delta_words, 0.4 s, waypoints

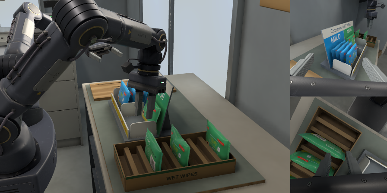R -11 433 912, -12 98 -18, -77 2 64, 34. L -169 409 1470, 66 19 -72, -74 0 -68, 110. Base. Camera 611, -1 38 92, 100 2 0

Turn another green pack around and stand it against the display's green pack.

R right 9 down 21 near 28 tipnear 6 ccw 31 tipleft 1 L right 0 B500500500
